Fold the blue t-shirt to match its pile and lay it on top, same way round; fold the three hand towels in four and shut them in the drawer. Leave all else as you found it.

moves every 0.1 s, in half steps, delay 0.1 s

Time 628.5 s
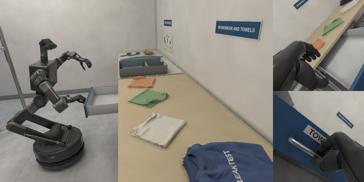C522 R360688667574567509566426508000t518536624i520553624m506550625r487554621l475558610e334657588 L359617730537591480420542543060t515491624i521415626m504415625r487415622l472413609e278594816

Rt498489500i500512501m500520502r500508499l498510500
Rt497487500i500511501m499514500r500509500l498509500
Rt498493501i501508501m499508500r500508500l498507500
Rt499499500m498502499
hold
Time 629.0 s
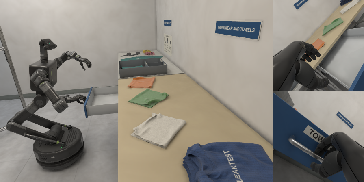C522 R360688667574567509566426508027t516525624i521566625m505566625r487566621l473569609e334657588 L359617731537591480420542543060t515491624i521415626m504415625r487415622l472413609e278594816

Rm499501500
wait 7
R486486496e487508493
R473476497e473516488
R466470496e465522485
R469472494e465520487
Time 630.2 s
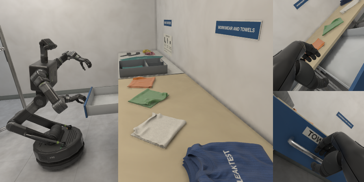C522 R357685667574567509567426508026t516526624i521567625m504567625r487568621l473570609e330660586 L359617731537591480420542543060t515491624i521415626m504415625r487415622l472413609e278594816

R481482494e477512492
hold
hold
hold
hold
R500484504500508509500t499496500i500504500m500504500r500504500l500503500e492516514 L501498497500498500500
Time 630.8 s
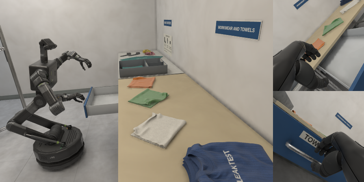C522 R353682666574567509566426508026t516526624i521567625m504567625r487568621l473570609e327662585 L359617731537591480420542543060t515491624i521415626m504415625r487415622l472413609e278594816

R502468508501518518500t499491500i500509500m500509500r500509500l500509500e483532527 L504498498501496502500
R504462511503522521500t500489500i500511500m500511500r500511500l500511500e477540542 L504498498
R506462511503522521500i500508500e478540551 L504496500502498504500
R506462511503522521500e477542558 L504498500502498504500
R505462509502522524500e469546567 L504498500503496501500
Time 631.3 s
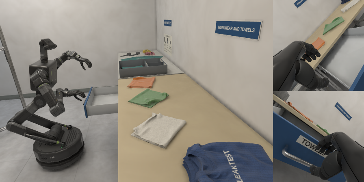C522 R354675668563578500577437496048t515515624i521578625m504579625r487579621l473581609e322671596 L360617731536592481418540542060t515491624i521415626m504415625r487415622l472413609e280593815

R503462510504522523500e446556580 L504498498503496501500
R505464509503520521500e424560594 L504498498502496504500
R505464509503522521500e416554612 L505496497
R510464506502520520500e427536617 L507498496501496502500
R532462501500506516500e474512582 L518500495502494504500
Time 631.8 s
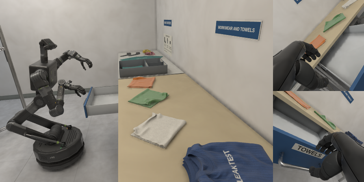C522 R355667671544589491587455479050t515515624i521579625m504579625r487579621l473581609e305683621 L361617731535592484417538540060t515491624i521415626m504415625r487415622l472413609e283591815

R558460493501490513500e527492540 L529504491504490507500
R572456490501480511500 L539504488505488509500
R575458491501478511500 L541504487503488510500
R571456493501478511500 L539502488502488508500
R570456494503478510500 L535502490504488507500
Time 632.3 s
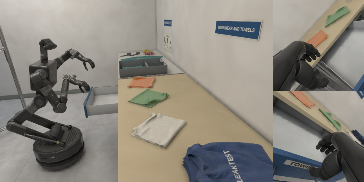C522 R370657670533594495593466488050t515515624i521579625m504579625r487579621l473581609e316680628 L369618729529595489411531533060t515491624i521415626m504415625r487415622l472413609e295586810

R571456493503478510500 L535504490504486507500
R571458488501480511500 L538504486504488507500
R570462478500478509500e563462486 L543504470501488506500
R567466468499476507500e563458449 L549504452501488506500
R566470459498474505500e562452422 L552506442501486506500
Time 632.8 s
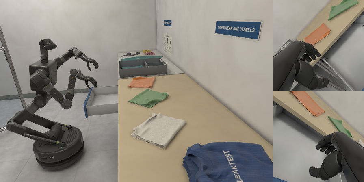C522 R388647667524597502597476507050t515515624i521579625m504579625r487579621l473581609e332670626 L380620725524597493406525523060t515491624i521415626m504415625r487415622l472413609e310580802

R566470457498476505500e557448421 L554506441501488506500
R566470457498476505500e546452438 L552506442501488506500
R566470459498474505500e539458458 L551504443501488506500
R565472460498474505500 L552506444501486506500
R566472459498476505500 L552508444501486506500e557492425
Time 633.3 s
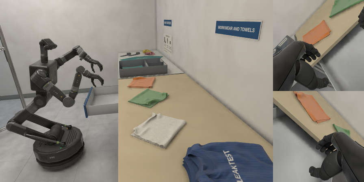C522 R405640657518598504594482530050t515515624i521579625m504579625r487579621l473581609e344659613 L394622710518598497402518513060t515491624i521415626m504415625r487415622l472413609e327576785

R567468461498476505500 L552506444501488506500e550490425
R565468460497474506500 L552504444501488506500e546494422
R565470460496474505500 L553506443500488504500e546502418
R566472462497476504500 L552510444501486506500e542508418
R567470463498476505500 L554506445501488506500e537510414
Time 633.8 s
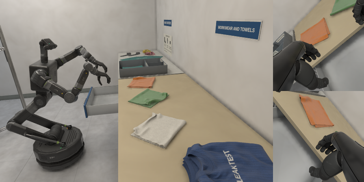C522 R422634647511599505586488550050t515515624i521579625m504579625r487579621l473581609e353644608 L408625696511599499401511502060t515491624i521415626m504415625r487415622l472413609e339575764

R567468463498474505500 L552504444499488507500e535514410
R566468462497474506500 L552504444498488505500e530516408
R560472465496478505500 L547508449500488504500
R540478478498486501500 L532502467501492502500
hold
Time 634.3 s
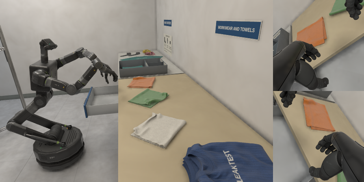C522 R439627638504600505574494567050t515515624i521579625m504579625r487579621l473581609e361625608 L421627682505600501401505491060t515491624i521415626m504415625r487415622l472413609e346578743

hold
hold
hold
hold
hold
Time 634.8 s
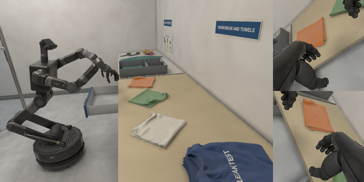C522 R440626638504600505573494568050t515515624i521579625m504579625r487579621l473581609e361625608 L421627682505600501401505490060t515491624i521415626m504415625r487415622l472413609e346578743

R496498502 L500498504
hold
R496498502
hold
hold
Re500494491
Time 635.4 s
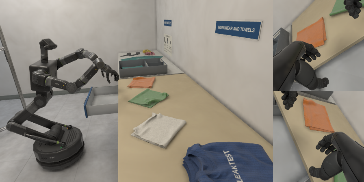C522 R440627638504600505573494568050t515515624i521579625m504579625r487579621l473581609e361625608 L422627682505600501401505491060t515491624i521415626m504415625r487415622l472413609e346579743

Re496486472
Re496478459
R497496499500500500500e494474455
R496498502e494472455
Re493468458
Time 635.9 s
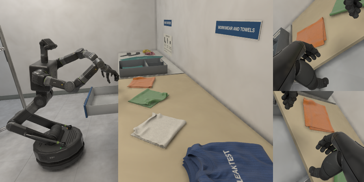C522 R440627637504600504573494568050t515515624i521579625m504579625r487579621l473581609e359620599 L422627682505600501401505491060t515491624i521415626m504415625r487415622l472413609e346579743

Re491466464
Re492464468
Re493462470
Re494462472
Re493460474
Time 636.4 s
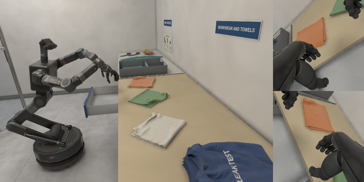C522 R440627638504600504573494568050t515515624i521579625m504579625r487579621l473581609e357611590 L422627682505600501401505491060t515491624i521415626m504415625r487415622l472413609e346579743

Re493460479
Re493458483 L496496502
Re492458486
Re492458489
Re493458492
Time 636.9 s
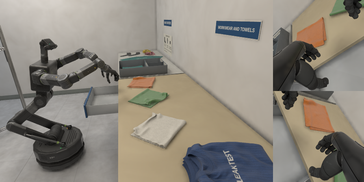C522 R440627638504600504573494568050t515515624i521579625m504579625r487579621l473581609e354601584 L422627682505600501401505491060t515491624i521415626m504415625r487415622l472413609e346579744

Re493458495
Re495458498
Re494458501
hold
hold
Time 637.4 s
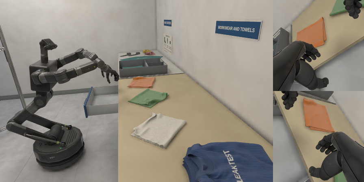C522 R440627638504600504573494568050t515515624i521579625m504579625r487579621l473581609e352590583 L422627682505600501401505491060t515491624i521415626m504415625r487415622l472413609e346578743

hold
R498498501
hold
hold
B501498501
B502495504
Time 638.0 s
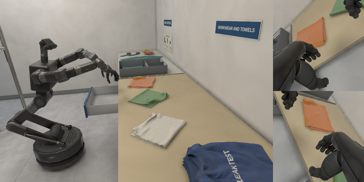C522 R440627638504600504573494568050t515515624i521579625m504579625r487579621l473581609e353591583 L422627682505600501401505491060t515491624i521415626m504415625r487415622l472413609e346578743

B504489509
B505483514
B507476519
B509470523
B512465528
